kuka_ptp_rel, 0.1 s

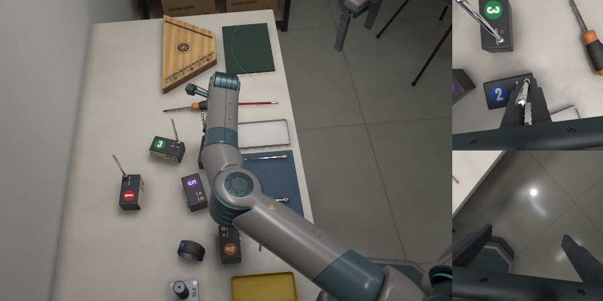R joints 98 39 -83 70 -88 103 -148, 720 -335 212, 0 0 -100, 0 -100 0, 128. L joints 96 19 -106 62 87 -78 -97, 810 193 71, 19 15 -97, 64 -77 1, 10. Torso joints 629. Camera 228 550 1126, 41 -30 -86, -64 -77 -4

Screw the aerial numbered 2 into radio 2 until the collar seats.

L: PTP_REL {A1 -0.33, A2 1.67, A3 0.84, A4 1.23, A5 0.78, A6 1.72, A7 -11.43}
L: GRIP(0.1)
